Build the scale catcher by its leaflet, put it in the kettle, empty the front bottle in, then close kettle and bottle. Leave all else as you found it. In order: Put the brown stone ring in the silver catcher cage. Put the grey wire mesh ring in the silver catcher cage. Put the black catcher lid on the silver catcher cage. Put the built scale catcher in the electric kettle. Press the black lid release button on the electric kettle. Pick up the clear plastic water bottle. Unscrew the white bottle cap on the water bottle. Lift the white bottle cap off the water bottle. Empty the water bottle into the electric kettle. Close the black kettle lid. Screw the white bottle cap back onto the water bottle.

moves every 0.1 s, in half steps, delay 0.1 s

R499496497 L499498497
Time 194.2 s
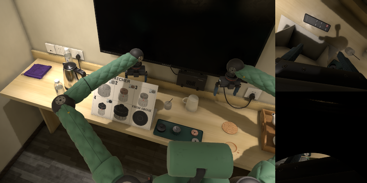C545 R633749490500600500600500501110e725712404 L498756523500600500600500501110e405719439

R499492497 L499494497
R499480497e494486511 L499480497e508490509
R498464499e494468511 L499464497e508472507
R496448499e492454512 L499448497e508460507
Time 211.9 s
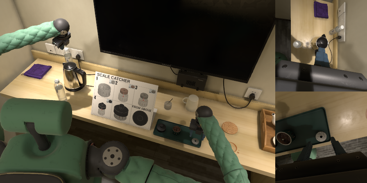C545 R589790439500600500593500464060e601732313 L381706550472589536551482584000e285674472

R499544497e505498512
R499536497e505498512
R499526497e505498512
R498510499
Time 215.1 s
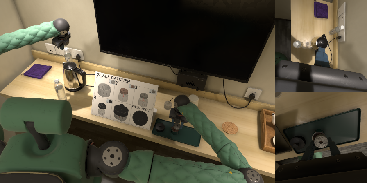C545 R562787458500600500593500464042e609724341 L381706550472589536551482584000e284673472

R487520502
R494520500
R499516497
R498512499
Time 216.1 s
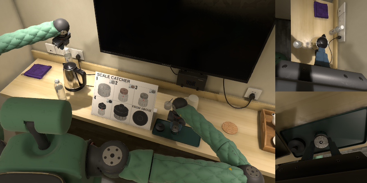C545 R560794459500600500593500464042e610723343 L381706550472589536551482584000e284673472

hold
hold
R498494499
R496480499500498500500
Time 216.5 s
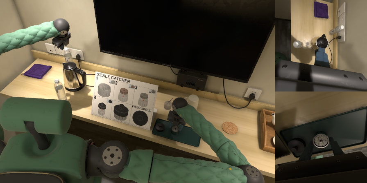C545 R560794459500600500593500464052e610723343 L381706550472589536551482584000e284673472

R489464501500494500484
R462460507500472500500e506494535
R434466515500448500500e506490561
R416476520500436500500
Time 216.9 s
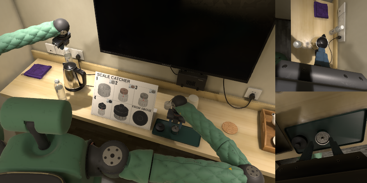C545 R557789459500600500596500471039e610722345 L381706550472589536551482584000e284674472

R415478524500434500500
R431490514500446500500
R455490509500464500500
R476492503500482500500
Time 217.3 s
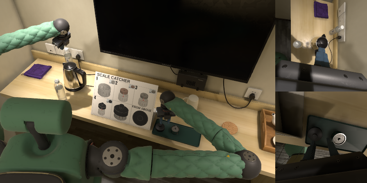C545 R542785464501600500599499514036e611719359 L381707551472589536551482584000e284674472

hold
hold
hold
R496508501
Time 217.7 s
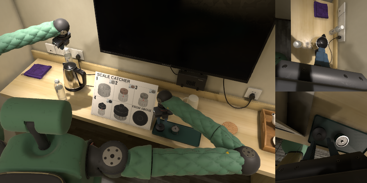C545 R539785464501600500598499522036e611718362 L381706550472589536551482584000e284674472

R491522501
R491536503
R491540501
R494534500
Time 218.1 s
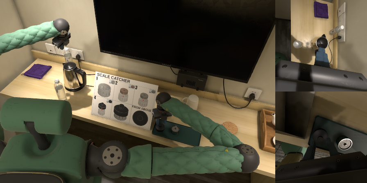C545 R538791465501600499598499522036e611717364 L381706550472589536551482584000e284674472

R496524499
R499510497
hold
hold
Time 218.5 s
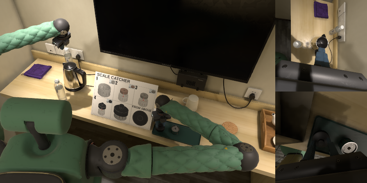C545 R537795465501600499598500522036e611717366 L381706550472589536551482584000e284674472

R498496499502498501464
hold
R499498497500500500500
hold
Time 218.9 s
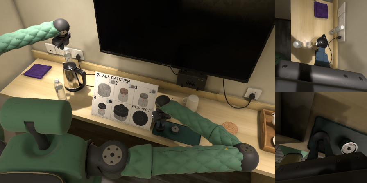C545 R537795465500600500597500522018e611717365 L381706550472589536551482584000e284674472

hold
hold
R499480497
R501460498
R505436497
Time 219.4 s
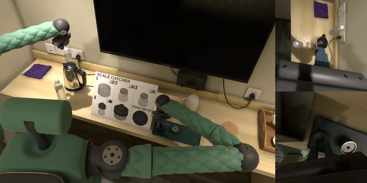C545 R537793465500600500598500522018e611717365 L381707550472589536551482584000e284674472

R514426494
R542440486
R570466478e499520437
R586490473e494530431
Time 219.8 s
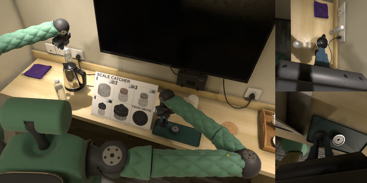C545 R543781463500600500598500522018e611718359 L381707550472589536551482584000e284674472

R584498474
R565500481
R540500487
R519498493
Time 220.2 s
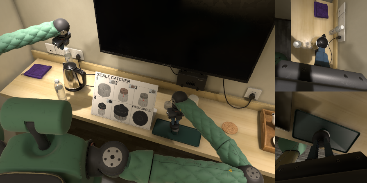C545 R559781459500600500598500522018e610724344 L381706550472589536551482584000e284674472

hold
R499496497
hold
R499498497
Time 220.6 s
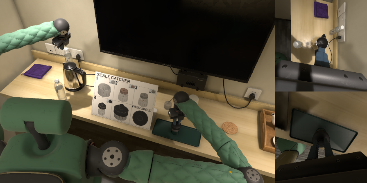C545 R560781459500600500598500522018e609724342 L381707550472589536551482584000e284674472

R497512497
R496526499
R496528499
R498522499
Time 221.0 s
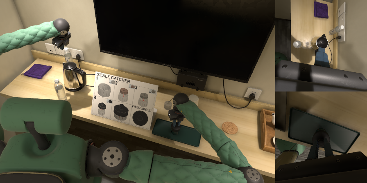C545 R560785459500600500598500522018e609724342 L381706550472589536551482584000e284674472

R499516497
R499514497
R499508497
hold
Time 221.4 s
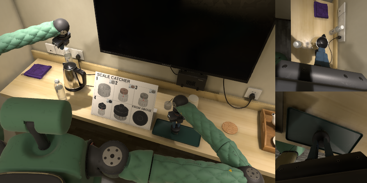C545 R560788459500600500598500522018e609723343 L381706550472589536551482584000e284674472

hold
R498506499500524500500
R498506499500550500500e503500511
R499508497500580500500
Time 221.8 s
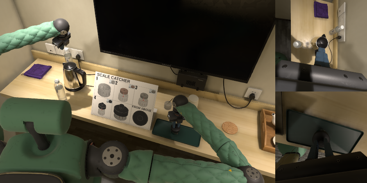C545 R560788459501600500599500511018e609723343 L381706550472589536551482584000e285674472

R499508497500602500500e501504509
R499508497500616500500e501502509
R499508497500618500500e501502511
R499508497500618500500
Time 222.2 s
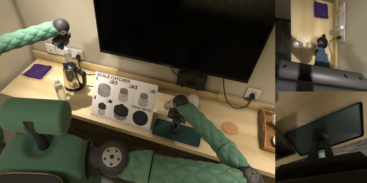C545 R560788459500600500583500444018e609724343 L381706550472589536551482584000e285674472

R499508497500618500500
R499508497500620500500e503494511
R499508497500618500500e501502511
R499508497500618500500e501504509
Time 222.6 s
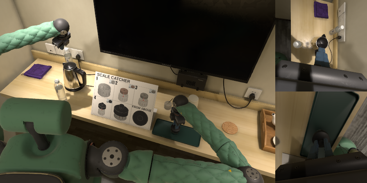C545 R560789459500600500514500401018e609724343 L381707550472589536551482584000e285674472

R499508497500620500500e501500511
R499508497500620500500
R499508497500618500500
R499508497500618500500e502494513
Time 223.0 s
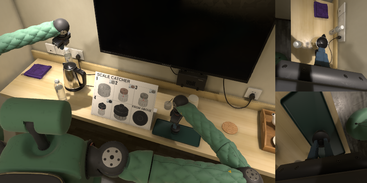C545 R560789459500600500437500422018e609725343 L381706550472589536551482584000e285674472

R499508497500620500500e501502509
R499508497500618500500e501504511
R499508497500616500500e501498511
R499508496500618500500e501498511
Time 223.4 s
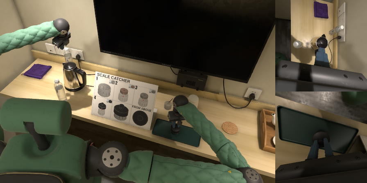C545 R560789459500600500400500494018e609726342 L381706550472589536551482584000e285674472

R499508497500620500500e503494511
R499508497500620500500e502496513
R499508497500618500500e501502509
R499508497500618500500e501502511
